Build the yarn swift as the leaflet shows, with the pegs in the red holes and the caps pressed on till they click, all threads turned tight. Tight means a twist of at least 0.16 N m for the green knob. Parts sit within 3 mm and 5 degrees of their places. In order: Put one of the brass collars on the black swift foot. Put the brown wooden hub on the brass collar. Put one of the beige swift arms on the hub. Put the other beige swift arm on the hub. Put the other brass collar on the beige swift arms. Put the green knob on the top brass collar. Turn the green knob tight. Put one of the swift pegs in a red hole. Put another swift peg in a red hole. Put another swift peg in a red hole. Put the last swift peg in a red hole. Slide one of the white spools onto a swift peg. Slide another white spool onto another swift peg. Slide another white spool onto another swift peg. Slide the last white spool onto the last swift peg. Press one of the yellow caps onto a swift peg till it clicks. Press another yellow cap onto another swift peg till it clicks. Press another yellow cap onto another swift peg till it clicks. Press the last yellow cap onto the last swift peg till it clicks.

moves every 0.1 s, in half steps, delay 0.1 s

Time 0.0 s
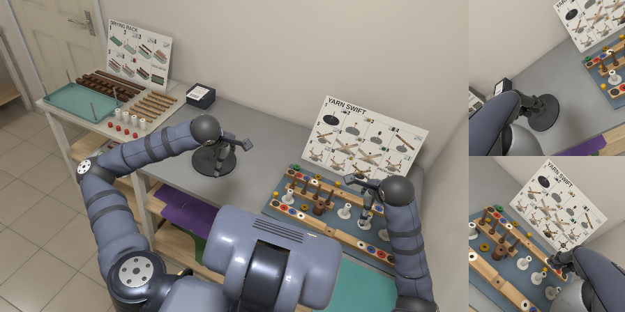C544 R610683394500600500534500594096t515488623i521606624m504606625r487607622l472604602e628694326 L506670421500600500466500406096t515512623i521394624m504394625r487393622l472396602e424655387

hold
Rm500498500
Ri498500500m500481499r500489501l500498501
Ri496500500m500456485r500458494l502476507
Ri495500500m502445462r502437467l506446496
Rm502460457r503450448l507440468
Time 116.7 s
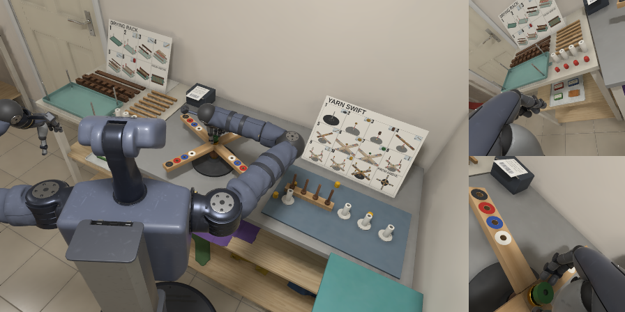C544 R495717502501600499535500594037t515521624i524572625m506572625r490539564l479539558e560670440 L356691455500600500500500400096t515512623i521394624m504394625r487393622l472396602e311673371

R500498500500402502500r500501501
R500500500500406502500
R502500502502410502500
R502500502502414502500
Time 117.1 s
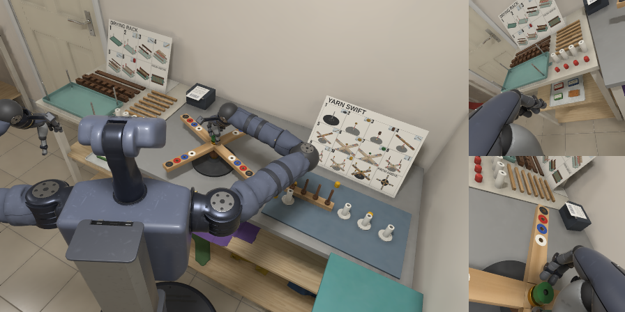C544 R495717502501600499455502589037t515520624i524572625m506572625r491540566l479539560e569672431 L356691455500600500500500400096t515512623i521394624m504394625r487393622l472396602e311672371

R500500502500414502500t500505500i500496500m500496500
R498498502500412502500
R500500500500408502500t500505500i500496500m500496500
R500502500500412500500t500504500i500496500m500496500
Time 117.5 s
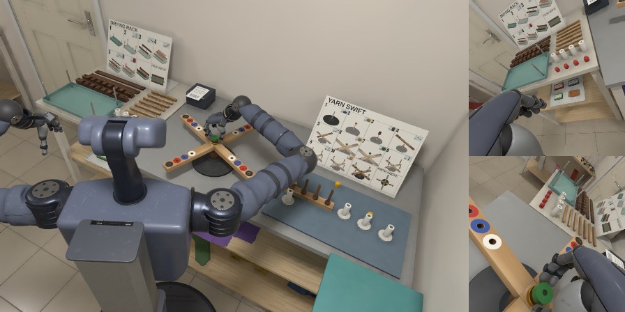C544 R495717502501600500410501543030t515524624i524569625m506569625r491540566l479539560e567677433 L356691455500600500500500400096t515512623i521394624m504394625r487393622l472396602e311672371

R500500500500426500500t501504499i500499500m500499500
R500500500500480500500t501511497i499496499m500496499r499501498l500500498
R500500500500540500500t501518494i499493498m500493497r500500497l501500497
R500498498500578498500t500520494i499492498m500492497r500500497
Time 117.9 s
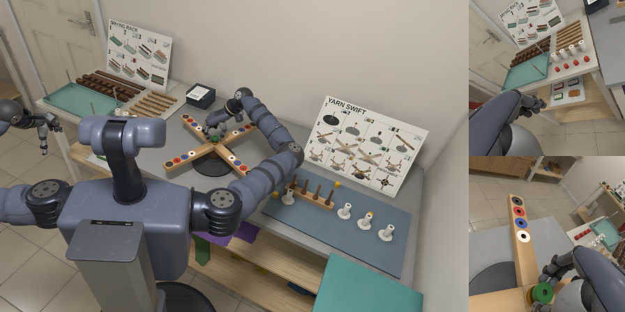C544 R495717502500600500400500500024t517527624i523566625m506566625r490540565l479539559e560680440 L356691455500600500500500400096t515512623i521394624m504394625r487393622l472396602e311672371

R500498500500592498500t501518495r500500497l501501497
R498498500502594500500t502513497i499494499m500494498r500500497
R498498500502590500500t502515496i499493498m500493498r500500497l500500498
R498498502500586502500t503516495r500500497l500500498e508476490
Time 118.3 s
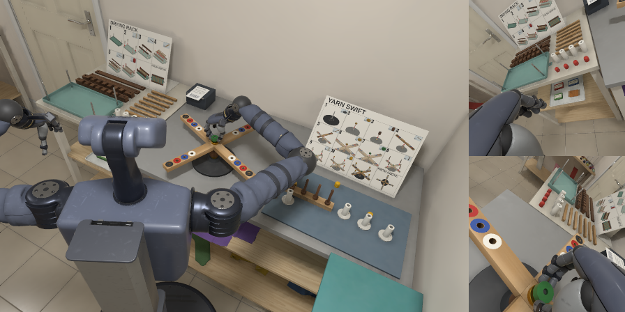C544 R495717502501600500419501559022t515529624i523565625m506566624r490540561l479540555e569677432 L356691455500600500500500400096t515512623i521394624m504394625r487393622l472396602e311672371

R498498502500586502500t503517495i499492498m499492497l500500498e496472504
R500498500500586500500t503516496i499494499m499493498r500501497l500501498
R498498500500592498500t502515496l500501498
R498500502500600498500t502513497m500494498e450480550
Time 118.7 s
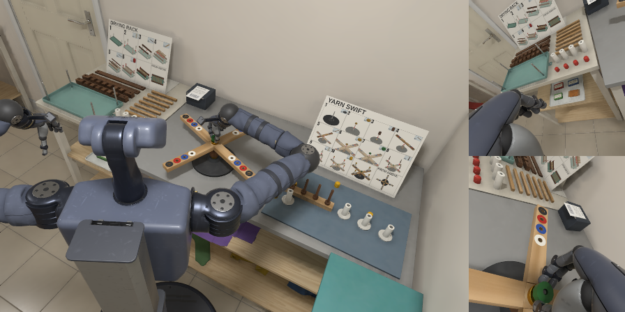C544 R495717502500600500470500596021t516529624i524565625m506565625r490540558l479540553e568672432 L356691455500600500500500400096t515512623i521394624m504394625r487393622l472396602e311673371

R500500502500604498500t502511497i499495498m500495498r499501499l500501499
R500498502500602498500t502508498i500497499m500497499
R500500502498594498500t501503500i500499500m500499500r500501500e428492555
R500500500498574498500t500500499i500501500m500501500r501499501l500499501e440478540
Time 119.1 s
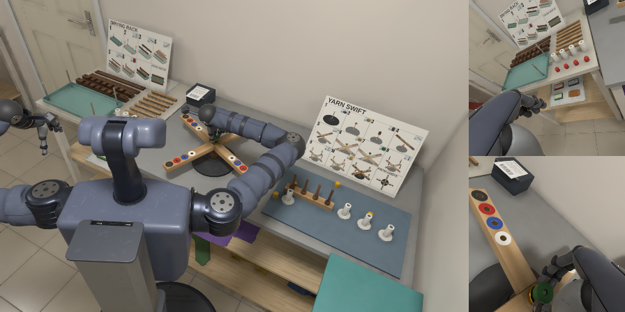C544 R495717502500600500543500590022t515528624i523565625m506565625r490542556l478541551e557670442 L356691455500600500500500400096t515512623i521394624m504394625r487393622l472396602e311673371

R500498500500516498500t500499500i500503500m500502500e484472507
R502500500498456498500t501498500i500504500m500503500
R504500498498418500500t501496500i500505500m500504500
R504502496498402500500t500495500i500505500m500505500r500499502l500500502
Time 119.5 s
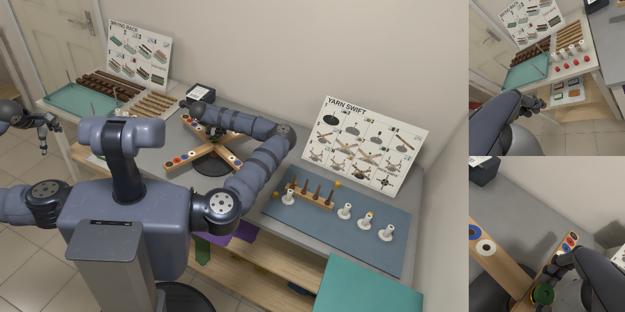C544 R494717502500600501561499579026t515526624i524567625m506567625r491541557l478540552e553666445 L356691455500600500500500400096t515512623i521394624m504394625r487393622l472396602e311673371

R502502498500398500500t499495500r499501505l501498503
R500500500500398502500t499498500r499500505l501499505
R500498500500404502500r500499503
R502500500500410502500r500499503l500500503
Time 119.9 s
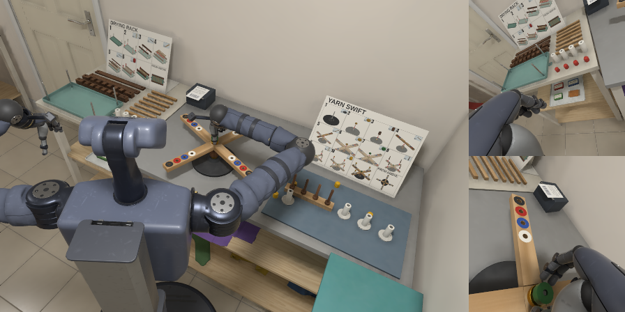C544 R495717502501600499485501599037t515521624i524572625m506573625r490541562l479539556e566670434 L356691455500600500500500400096t515512623i521394624m504394625r487393622l472396602e311673371

R502500500500412502500
R502500500500414502500r500500502l500500502
R500500502500414500500t500505500i500496500m500495500r500501502
R500500502500408500500
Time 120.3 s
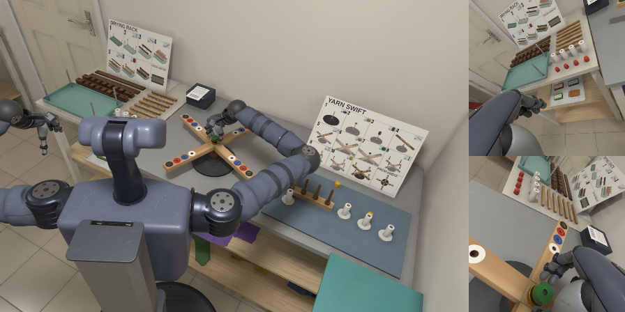C544 R495717502501600500428501569037t515521624i524572625m506573625r490540565l478539559e569674430 L356691455500600500500500400096t515512623i521394624m504394625r487393622l472396602e311673371

R500500500500406502500i500496500m500495500
R498502500500412502500t500504500i500496500m500497500
R498500500500432500500i500499500m500499500
R500500500500492500500t501510498i499496500m500496499r500500498l500500498
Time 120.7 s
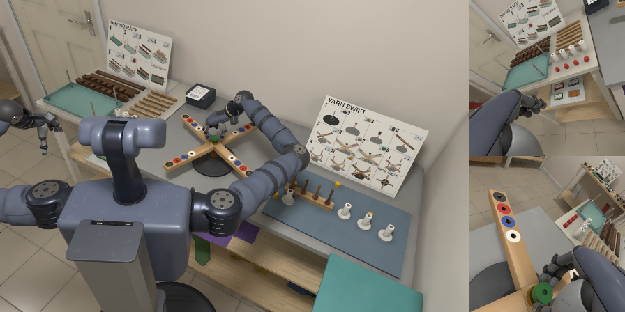C544 R495717502500600500400500509026t515526624i524568625m506567625r490541566l479539560e562679438 L356691455500600500500500400096t515512623i521394624m504394625r487393622l472396602e311673371

R500500500500550498500t501517495i499493498m500492497r500500497l501500497
R502500498500580498500t501520494i499492498m500491497
R500500498500590500500t502516496i499492498m500493498r500500497l501501497
R500498500502590500500t503514496r500500497
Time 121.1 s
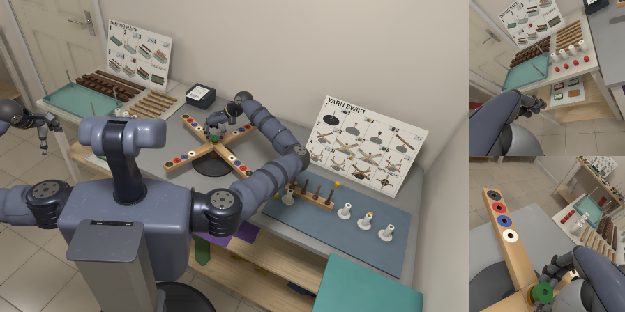C544 R495717502501600499402501522022t514528624i523566625m506565625r490540564l479539557e565678435 L356691455500600500500500400096t515512623i521394624m504394625r487393622l472396602e311673371

R498498500502588500500l500500498
R498498500502586500500t504511497i499495498m500495498r500500497l500500498e506468490
R498500500500586500500t503509498i499496499m500496499l500500498 Le502494498
R498500500500588500500t503507498i500497499m500497499r500501497l500501498
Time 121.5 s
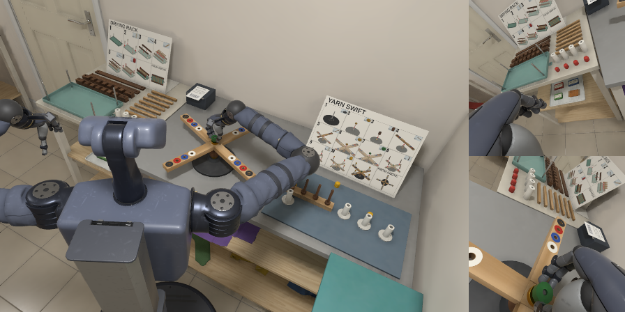C544 R495717502501600500437501578022t514528624i524566625m506564625r490540561l479540555e569673430 L356691455500600500500500400096t515512623i521394624m504394625r487393622l472396602e311673371

R498500500500594500500l500501498
R498500500500600500500t503507499m500497499
R498498500500602498500t503508498i499496499r499501499l500501499
R498498500500600498500t503507499e432484557
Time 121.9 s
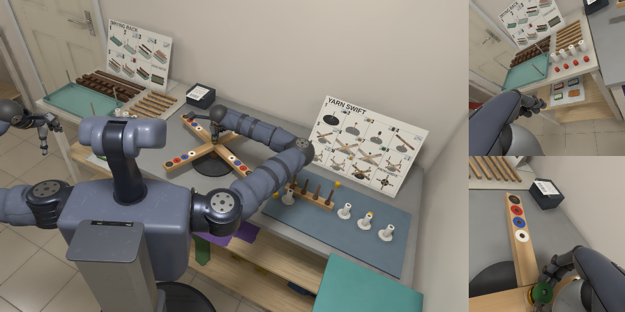C544 R495717502499600499509501600023t514528624i524566625m506565625r491541557l479541552e564670437 L356691455500600500500500400096t515512623i521394624m504394625r487393622l472396602e311672371

R498498500500592498500t501502500i500499500m500499500r500500501
R498498500500568498500t500499500i500501500m500501500r501499501l500499501
R498500500498508498500t500498500i500503500m500503500
R500500500498450498500t500497500i500504500m500503500
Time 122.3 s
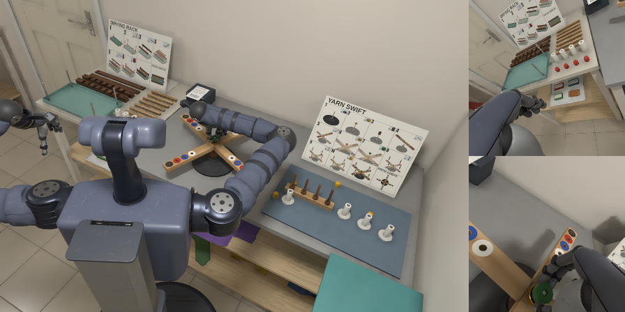C544 R495717502499600501567500574024t514527624i524566625m506566625r490541558l478541552e551668447 L356691455500600500500500400096t515512623i521394624m504394625r487393622l472396602e311672371

R502500500498416500500t500496500i500505500m500505500e558500456
R502500498500402500500t501496500m500505500r499499502l501499503
R502500498500398500500r500498503l501499504
R500500498500398500500r499500506l500499503
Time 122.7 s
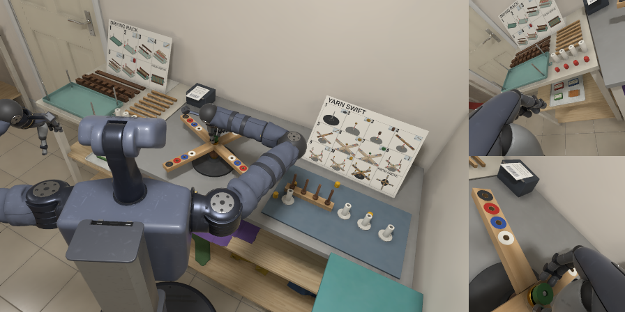C544 R495717502500600499530501595032t514523624i524571625m506570625r491541558l478540552e561669439 L356691455500600500500500400096t515512623i521394624m504394625r487393622l472396602e311672370

R502500500500404502500t500499500r500500504e538512459
R502500500500410502500r500501503l500500502
R502498502500414502500r500500502
R500500502500416502500r500500502
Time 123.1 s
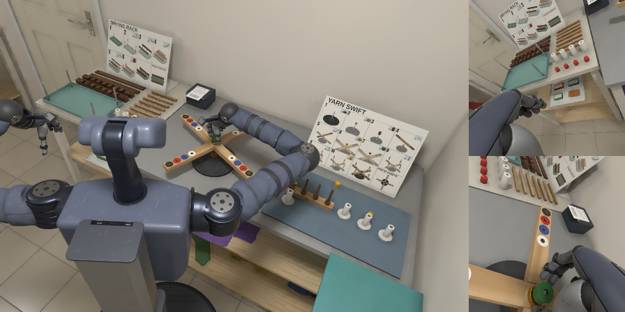C544 R495717502501600499459501591036t515521624i524572625m506573625r490540564l478539556e569672431 L356691455500600500500500400096t515512623i521394624m504394625r487393622l472396602e311672370

R500500502500414502500t500505500i500496500m500495500l500500502
R500500500500410500500e473532531
R500500500500408500500i500496500m500495500
R500502500500414502500t500503500i500496500m500496500
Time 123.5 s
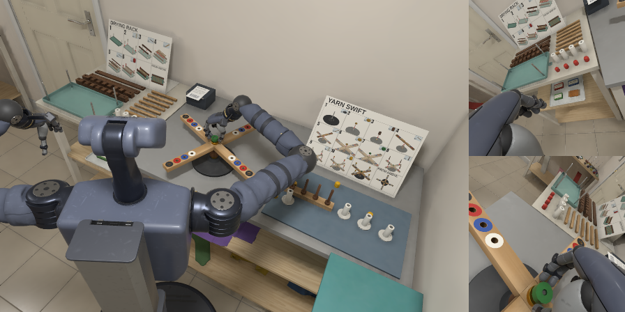C544 R495717502501600500412501548032t515524624i524570625m506570625r490540566l478539559e567677434 L356691455500600500500500400096t515512623i521394624m504394625r487393622l472396602e311672370

R500500500500426502500t500504499i500499500m500498499
R500500500500458500500t501512497i499496499m500495498r500500498l501500498
R498500500500486498500t502519495i499493498m500493497r500500497
Rt501519494i499492498m500492497l501501497
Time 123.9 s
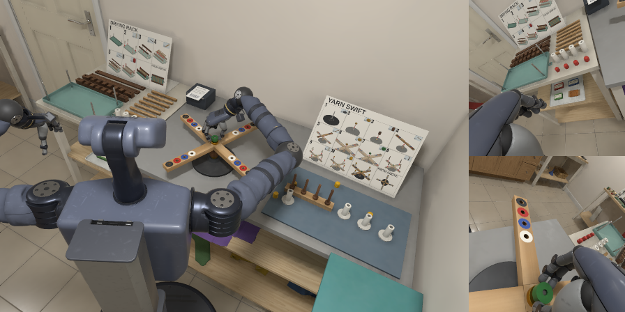C544 R495717502500600500400500490024t516528624i524567625m506566625r490540565l479539559e559680441 L356691455500600500500500400096t515512623i521394624m504394625r487393622l472396602e311672371

Rt501519494i499491498m500491497r500500497
R498498500500508500500t501518495r500500497l500500498
R498498500500536500500t500517495m500492498r500500497l500500498
R500498498500564500500t500515496i499493498m500494498r500500497l500500498e541488464
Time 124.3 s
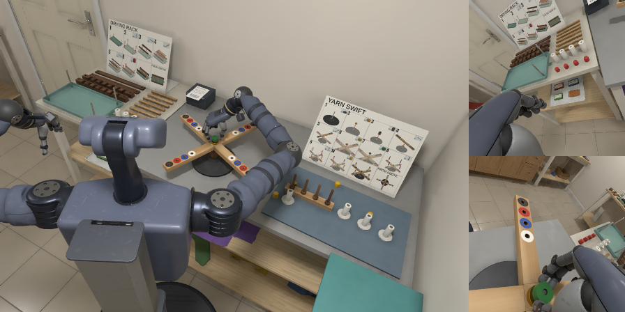C544 R495717502500600500401500490021t516529624i524566625m506564624r490540562l479540556e558680441 L356691455500600500500500400096t515512623i521394624m504394625r487393622l472396602e311672371

R500498498500582500500t500513497i499496499m500496499r500500497l500501498
R500500500502590500500t501507498i499498499m500498499r500501497l500501498
R500500500502590500500t502505499i500499500l500501498
R500500500500588500500t502504499i500499500m500499499r499502500
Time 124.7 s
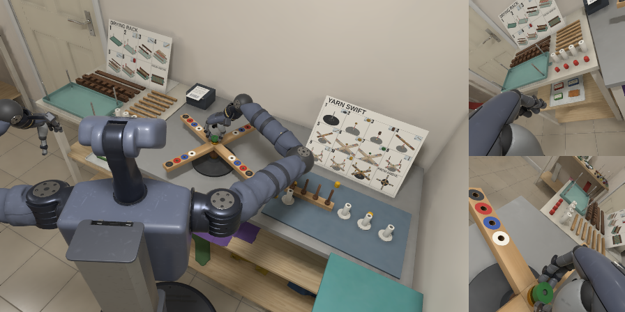C544 R495717502501600500411501546022t514528624i524565625m506565625r491540558l479541553e567677433 L356691455500600500500500400096t515512623i521394624m504394625r487393622l472396602e311672371

R500500500500586500500t502505499m500497499l500500501
R498500500500588500500t502506499i499498499l500500501e494502510
R498500500500592500500t502507498i499497499r500501499
R500500500500598500500t502508498m499496499l500500499
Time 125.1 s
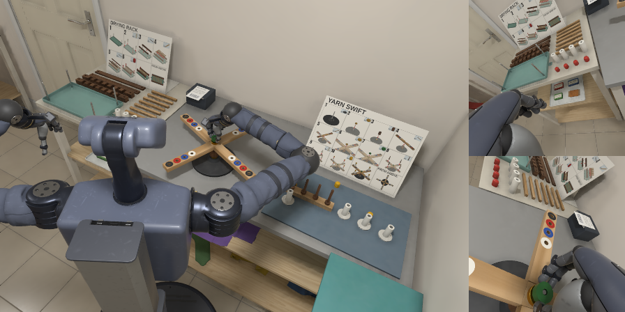C544 R495717502501600500450501587023t514528624i524566625m506566625r490542558l478541552e569675431 L356691455500600500500500400096t515512623i521394624m504394625r487393622l472396602e311672370

R500500502500602500500t502509498i500496499e450486550
R498500502500604500500t502511497i499495499m500494498r500501499e438478558
R500498502500600498500t502508498i500497499m500497499
R500498502498590498500t501502500i500499500m500499500r500499500e430490553
